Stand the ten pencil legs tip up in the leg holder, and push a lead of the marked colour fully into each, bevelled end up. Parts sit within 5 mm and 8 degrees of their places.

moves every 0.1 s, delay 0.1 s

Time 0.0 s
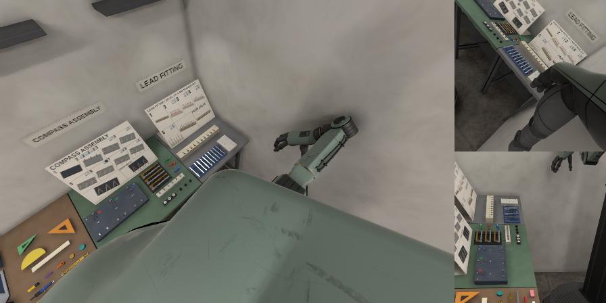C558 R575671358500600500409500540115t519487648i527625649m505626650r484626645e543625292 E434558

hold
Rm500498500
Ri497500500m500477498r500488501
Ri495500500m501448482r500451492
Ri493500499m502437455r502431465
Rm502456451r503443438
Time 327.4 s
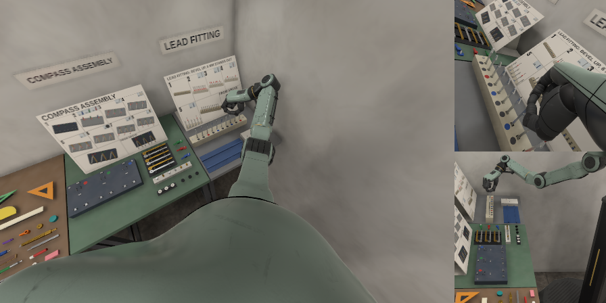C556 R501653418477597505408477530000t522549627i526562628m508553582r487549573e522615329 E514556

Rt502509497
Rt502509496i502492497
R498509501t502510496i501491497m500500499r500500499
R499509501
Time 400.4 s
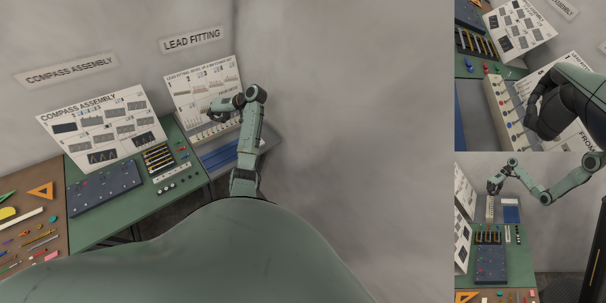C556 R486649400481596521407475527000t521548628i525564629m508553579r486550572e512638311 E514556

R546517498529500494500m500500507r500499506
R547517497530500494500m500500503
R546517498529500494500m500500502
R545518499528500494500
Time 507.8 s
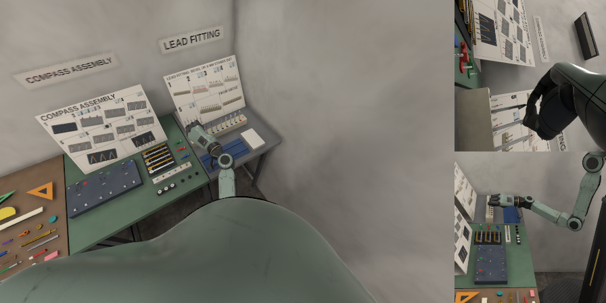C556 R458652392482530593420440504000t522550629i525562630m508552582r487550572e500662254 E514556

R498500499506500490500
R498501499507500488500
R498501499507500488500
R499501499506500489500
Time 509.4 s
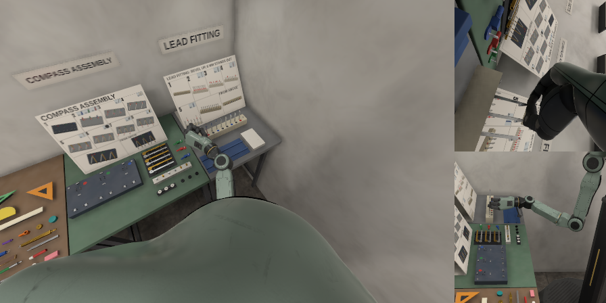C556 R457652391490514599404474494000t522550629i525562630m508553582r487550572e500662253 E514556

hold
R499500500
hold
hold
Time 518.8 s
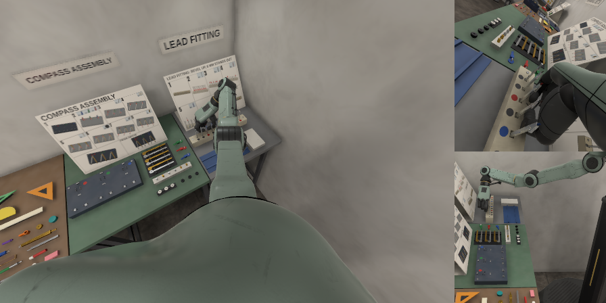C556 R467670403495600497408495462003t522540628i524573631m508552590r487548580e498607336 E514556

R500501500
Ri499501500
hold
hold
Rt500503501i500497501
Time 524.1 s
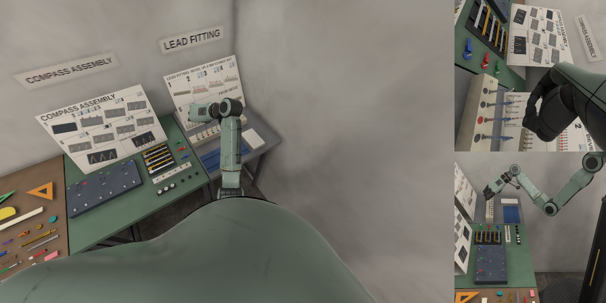C556 R463646398489579560401486500000t522547628i525562630m508553578r487551569e500648297 E514556

R496500494513507503500
R496500494512506503500
R497500495509505502500
R498500497506504501500t501503499
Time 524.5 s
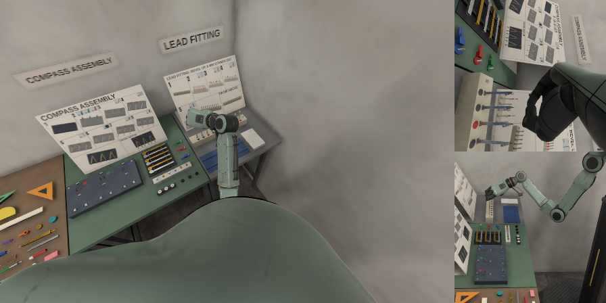C556 R461646396493567574402482507000t522547628i525562630m508553578r487551569e499655284 E514556

hold
R500500500501500500500
hold
hold
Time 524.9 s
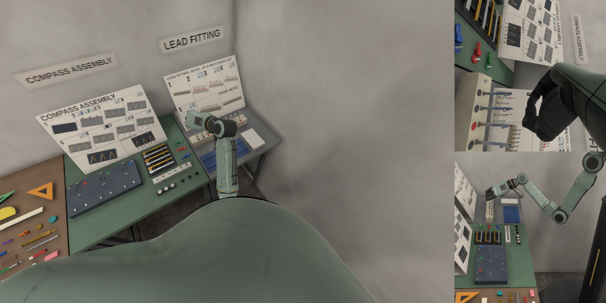C556 R461645396494564577402481509000t522547628i525562630m508553578r487551569e499656280 E514556

R500499501500504501500
R500497502500509501500
R500494504499515500500
R500491505498520501500
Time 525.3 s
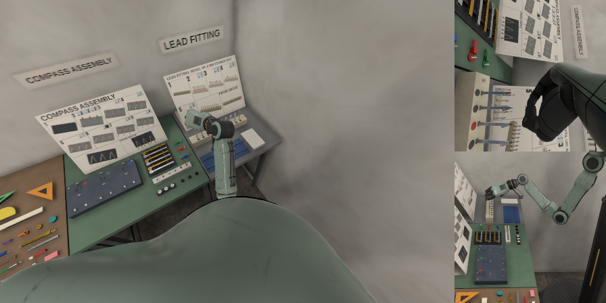C556 R461645396501564576404480518000t522547628i525562630m508553578r487551569e498657278 E514556

R500489506498523501500
R500489506498525501500
R500488506498525501500
R501489507498525501500
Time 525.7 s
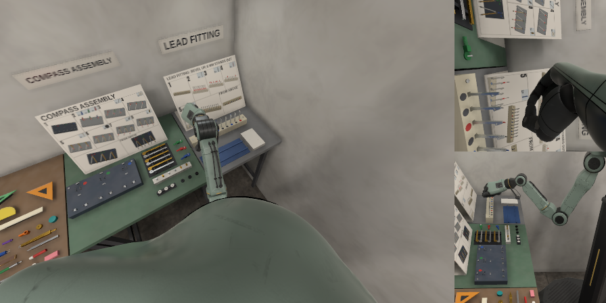C556 R463641399526568569416480551000t522547628i525562630m508553578r487551569e493656279 E514556

R501489507498524501500
R501490506498523501500
R500492505499518500500
R500494503499512500500
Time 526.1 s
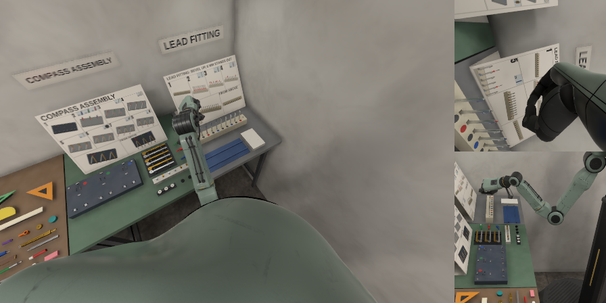C556 R464636401546570554439480577000t522547628i525562630m508553578r487551569e485653285 E514556

R500497501500506500500
hold
hold
hold
R500500501499503502500t500502499i500498499m500500501r500500501
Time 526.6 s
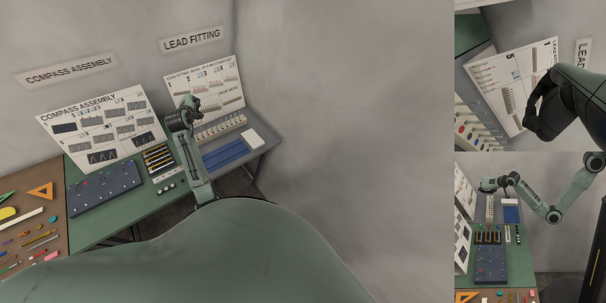C556 R464635401550570551445480581000t522547628i525562630m508553578r487551569e482651287 E514556

R501501503499507505500t500498500i499503500m500500502r500499504
R503502506499513510500t500494500i499509500m500499509r500499506
R504503509498518514500t500493500i499510500m500499506r500499507
R504503510497520516500m500500503r500499506
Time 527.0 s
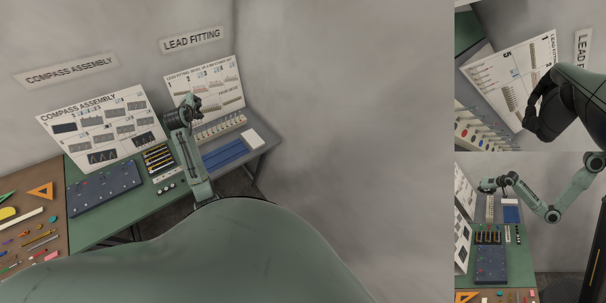C556 R465636402549575544457477587000t522545628i525566630m508553582r487550573e481650290 E514556

R504503510497521516500m500500503r500499504
R504503510498522516500m500499504
R504503509498522516500m500500503
R504504509497522516500m500501502
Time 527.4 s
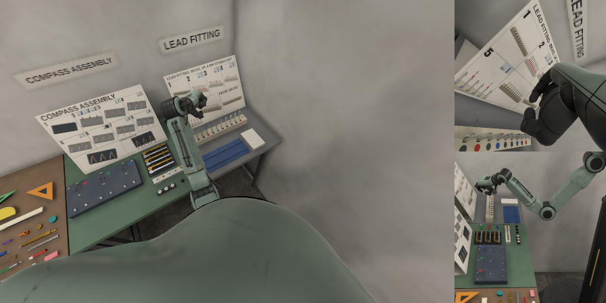C556 R466638406540588526493475596003t522540628i524573630m508552588r487549579e477644298 E514556

R504504509497521516500
R504505509498521516500
R505509509498521516500
R505520507499518513500
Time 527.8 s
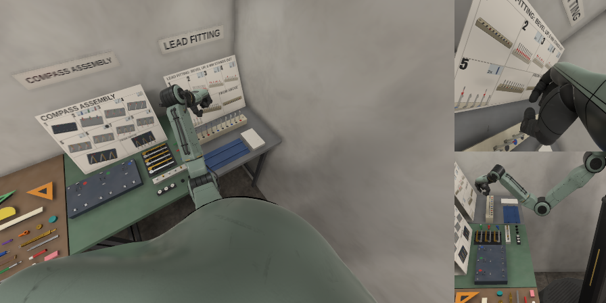C556 R467641409523597512530481593004t522540628i524573630m508553590r487549579e476638306 E514556

R505531505501515510500
R505537503502512508500
R504537502503510506500
R503529501502507503500
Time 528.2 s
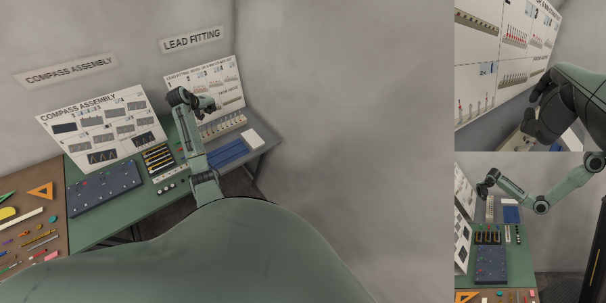C556 R469653412508599508555489583004t522540628i524573630m508553590r487549579e478638307 E514556

R502519500501504502500
R501509500501502501500
hold
hold
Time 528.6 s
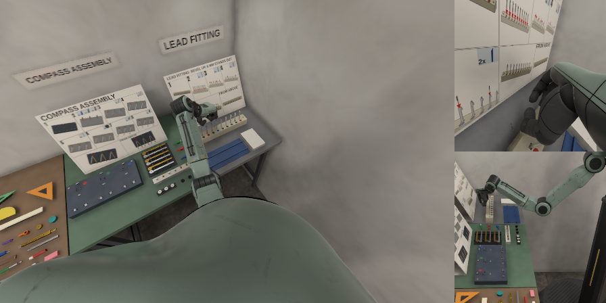C556 R470663412505599509561489578004t522540628i524573630m508553590r487549579e479640305 E514556

hold
hold
R499492500500497500500
R499483500500493500500
R498474500500488500500
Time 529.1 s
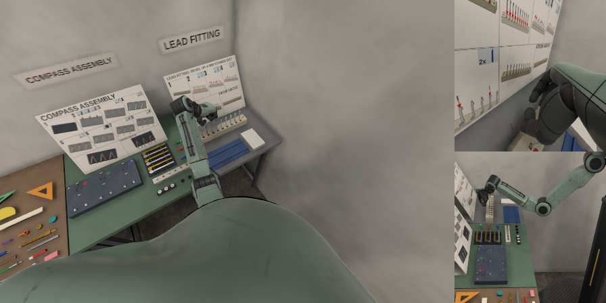C556 R470661412505599510560489579004t522540628i524573630m508553590r487549579e479640305 E514556

R497469500500483500500
R498475500500478500500
R500486500500475500500
R500492500500473501500
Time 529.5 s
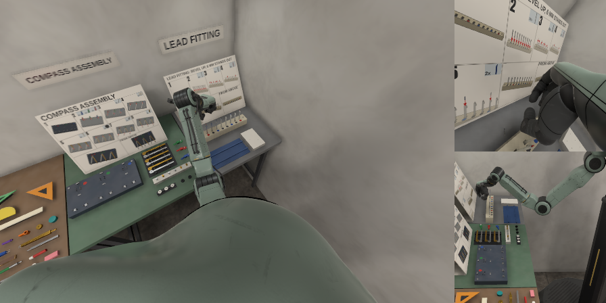C556 R468650412503599511538489592004t522540628i524573630m508553590r487549579e481640306 E514556

R500493500500472501500
R500494499500472501500
R500494499500472501500
R499494500500472501500
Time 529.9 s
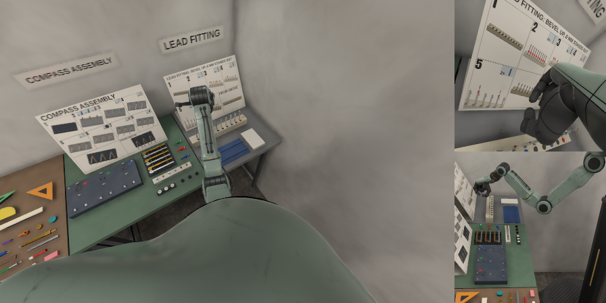C556 R468646412498599511497489599004t522540628i524573630m508553590r487549579e488641306 E514556

R499495500500472501500
R500497500499472500500
R500498501499473500500
R500500501499474501500
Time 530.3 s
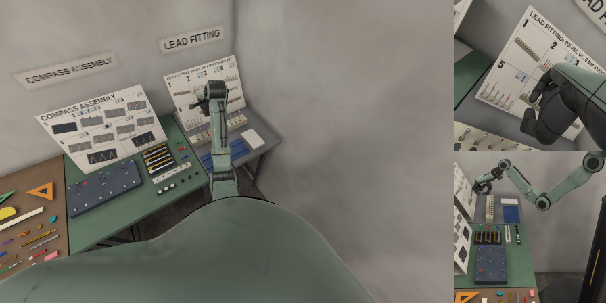C556 R467644412494599510456489589004t522540628i524573630m508553590r487549579e494638311 E514556

R500500500500474501500
R499500500500474501500
R499500500499475501500
R500500500499475501500
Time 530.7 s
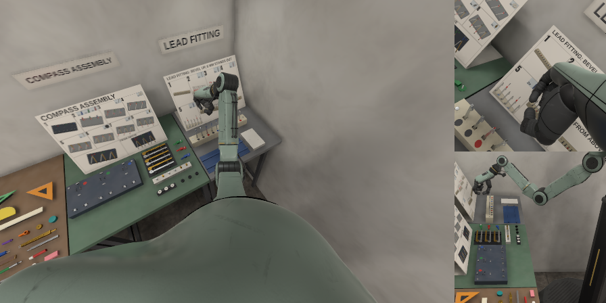C556 R467644412491599507425489565004t522540628i524573630m508553590r487549579e499632317 E514556

R500500500499474500500
R499500500500474500500
R499499500500475501500
R499499500499475500500
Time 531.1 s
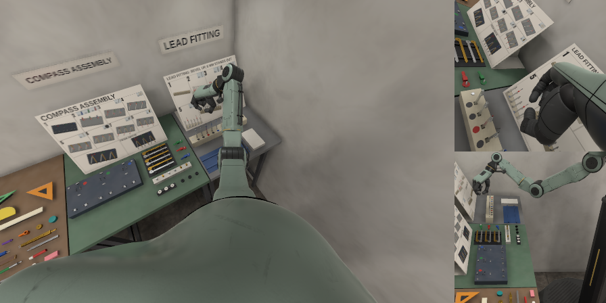C556 R466644412489599502405489531004t522540628i524573630m508553590r487549579e502622326 E514556

R499499500500475500500
R499500500500477500500
R499500500500480500500
R499499499500483500500
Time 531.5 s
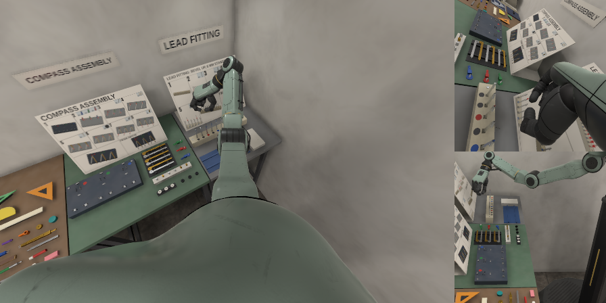C556 R466644412489599498401489494004t522540628i524573630m508553590r487549579e501607336 E514556

R499499499500486499500
R499499499500491499500
R500499500
hold
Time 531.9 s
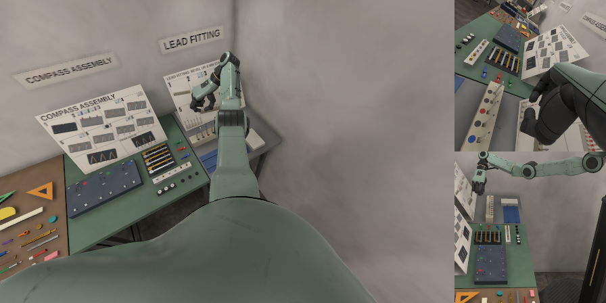C556 R465643411490599496404489473004t522540628i524573630m508553590r487549579e500594341 E514556

hold
hold
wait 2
R499500501
hold
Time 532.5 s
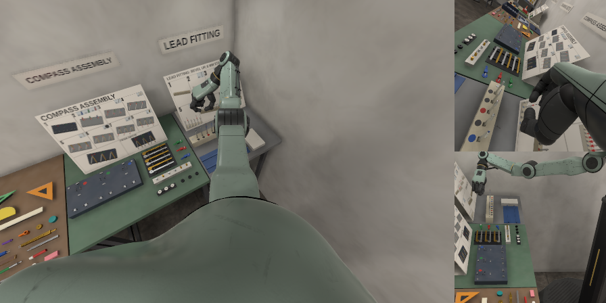C556 R466643411490599496404489473004t522540628i524573630m508553590r487549579e500594341 E514556

R500500500
hold
hold
hold
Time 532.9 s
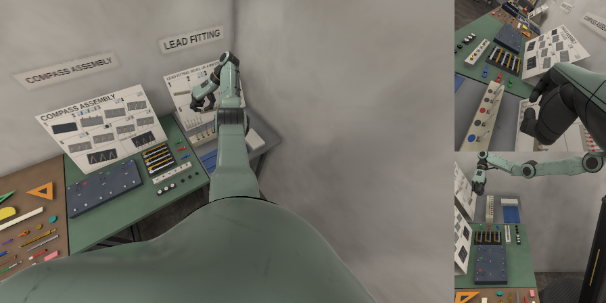C556 R465644411490599496404489473004t522540628i524573630m508553590r487549579e500593342 E514556

R500504500e500504500
R500512500e500511500
R500519500e500517500
R500524500e500519500
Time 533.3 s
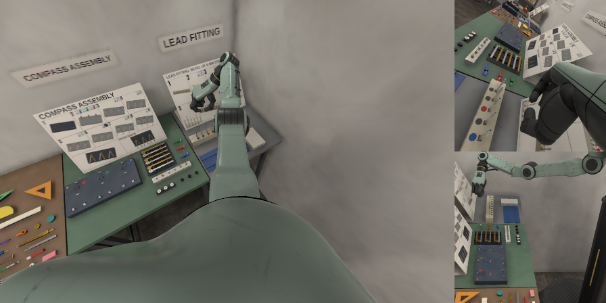C556 R465644412490599496404489473004t522540628i524573630m508553590r487549579e500592342 E514556

R500522500e500519500
R500519500e500519500
R500517500e500519500
R500518500e500519500
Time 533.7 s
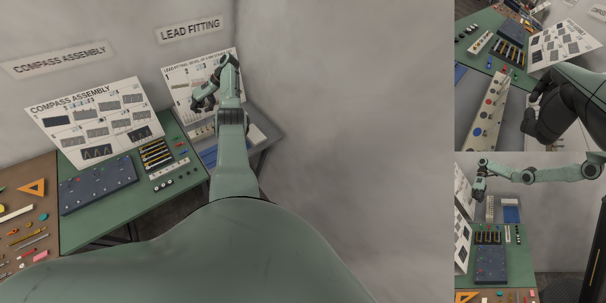C556 R465645411490599495404489473004t522540628i524573630m508553590r487549579e500592342 E514556

R500519500e500519500
R500519500e500519500
R500517500e500519500
R500512500e500518500
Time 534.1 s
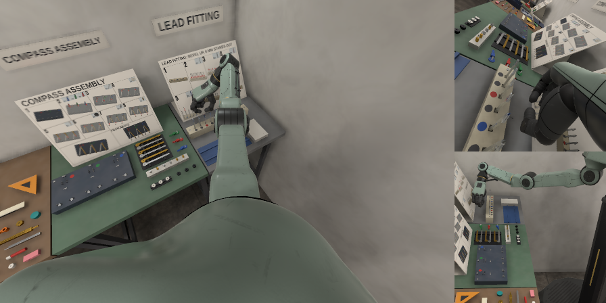C556 R465645411490599495404489473004t522540628i524573630m508553590r487549579e500592342 E514556

Re500510500
hold
hold
hold
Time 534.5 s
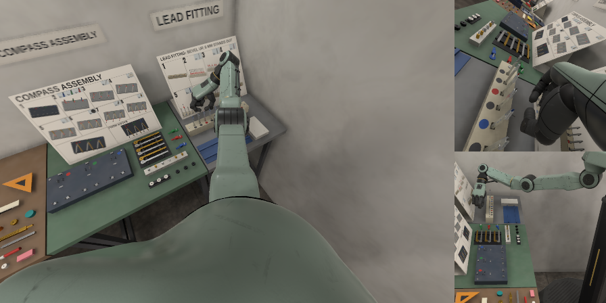C556 R465643412490599496404489473004t522540628i524573630m508553590r487549579e500593342 E514556

hold
R501506500
R501513499
R501520498
R501524497
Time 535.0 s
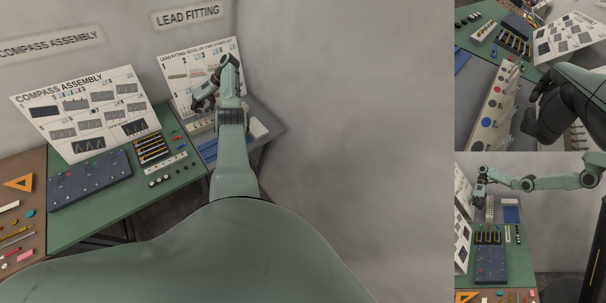C556 R466646411490599495404489473004t522540628i524573630m508553590r487549579e500594342 E514556

R502522497
R502518498
R501512499
R500507500
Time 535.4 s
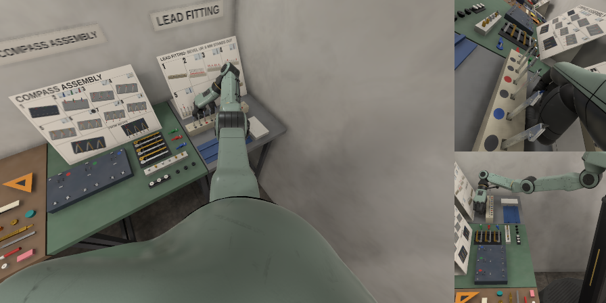C556 R466656410490599495404489473004t522540628i524573630m508553590r487549579e500596341 E514556

hold
R499503500t500499501
hold
Rt500499502
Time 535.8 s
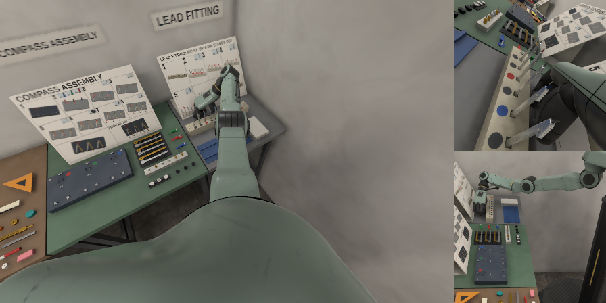C556 R466657411490599496404489473003t523540627i524573630m508553590r487549579e500596341 E514556

hold
R499503500501500498500
R498503499502500496500
R498503499t499498502
Rt499498502
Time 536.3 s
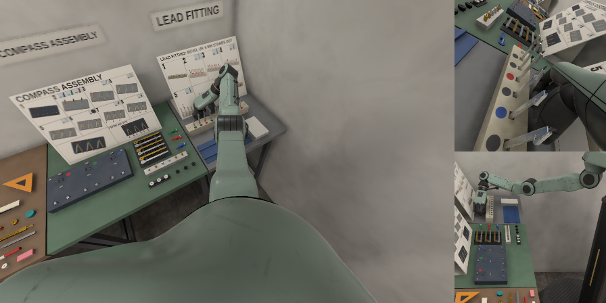C556 R466657411494600498404493473004t523540628i524573630m508553590r487549579e499599340 E514556

Rt499502501i500497501
Rt499504500i500496500
Rt500504500i501495500
Rt500503500i501495500
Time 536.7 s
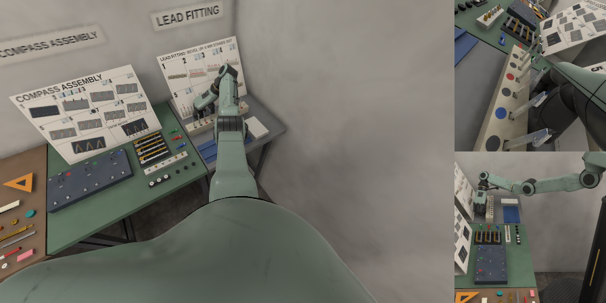C556 R466657411494600498404494473000t522542628i524570630m508553590r487549579e499599339 E514556

Rt500502501i500495501
Rt500503501i500496501
Ri500496500
Rt500504500
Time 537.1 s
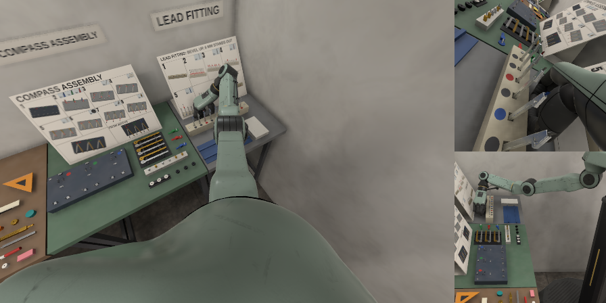C556 R466657411494600498404493473000t522545629i525565631m508553590r487549579e499599340 E514556

Rt500504500
Rt500504500
Rt501507496i501492496m500500498r500500499
Rt502515490i503485490m500499496r500500496
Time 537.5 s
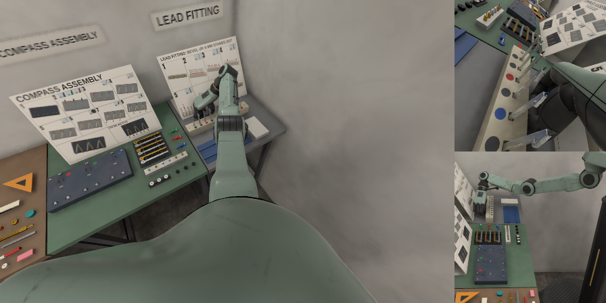C556 R466657411494600498404493473000t522548629i525563631m508553590r487549579e499599340 E514556

R500501500t504521485i505478484
R501499500t504521486i505480486m500500496r500500496
R501496500m500500496r500500497
R500493500t504522486m500500496r500500497
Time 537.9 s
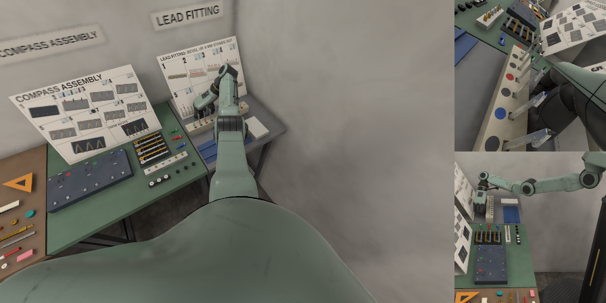C556 R466657410494600497404493473000t522549628i526561629m508552584r487549574e499599339 E514556

R499492500m500500496r500501497
R499490501m500500496r500501497
R500486501i504481486m500500496r500501497
R500483501m500501497r500501497
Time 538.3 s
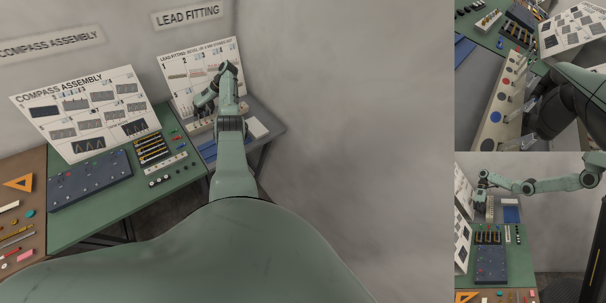C556 R466653411494600498404493473000t522549628i525561629m508552579r487550571e499599339 E514556

R500481500m500501498
R499481500t504521486m500501498r500502498
R499483500m500501499
R500488500
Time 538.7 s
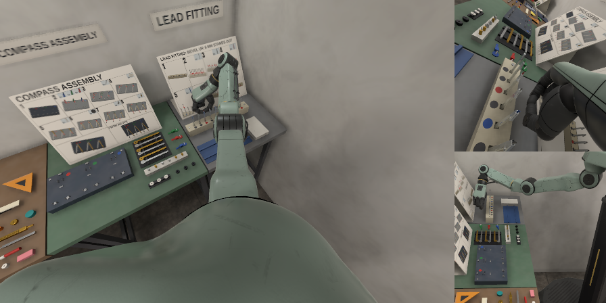C556 R466644411494600498404493473000t522549628i526561630m508554576r487552567e499598340 E514556

hold
R500499500
hold
hold
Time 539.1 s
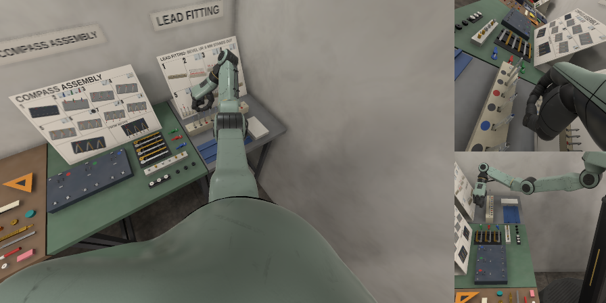C556 R466642411494600498404493473000t522549628i526561630m508554576r487552567e499597340 E514556

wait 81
R500499500
R500494500e500493501
R500486500e500485501
R500478500e500479500
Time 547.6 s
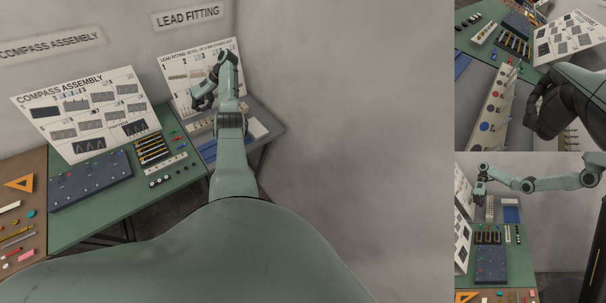C556 R466642411494600497404493473000t522549628i526561630m508554576r487552567e499598340 E514556

R501474499e500477501
R501472500e500476501
R500475500e500477501
R500478500e500478500
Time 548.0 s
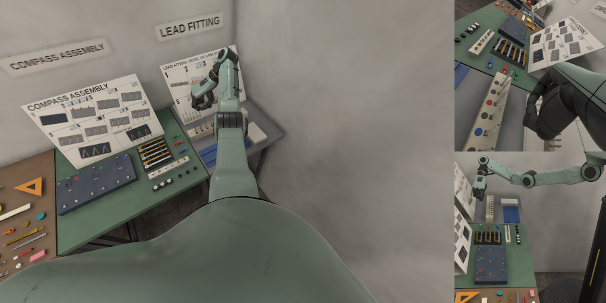C556 R466640411494600498404493473000t522549628i526561630m508554576r487552567e499597341 E514556

R500480500e500478500
R500480500e500478500
R500484500e500479500
R500491500e500487500
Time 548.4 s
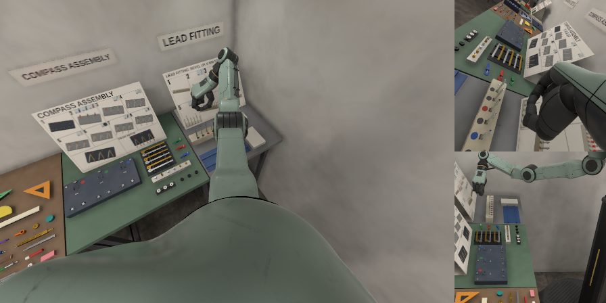C556 R466641411494600498404493473000t522549628i526561630m508554576r487552567e499597341 E514556

hold
hold
hold
hold
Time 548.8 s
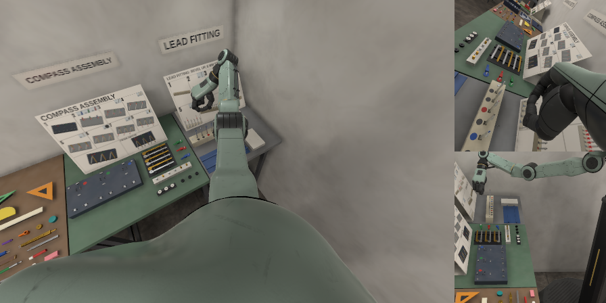C556 R466642411494600497404493473000t522549628i526561630m508554576r487552567e499597340 E514556

hold
hold
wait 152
R500502499500498499500
R501505498501497498500t503516490i503486491m500499503r500499503
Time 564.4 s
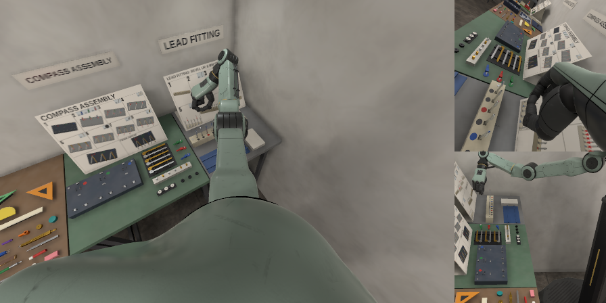C556 R466642411494600497404493472000t522549628i526561630m508554576r487552567e499596340 E514556

R501507498502495497500t501503496i500499497m500499507r500498506
R501508498502494497500t500493500i498509501m500499512r500497510
R500506498501495497500t500492501i498511501r500499507
R500505499501496498500i499508502m499500506r500499506
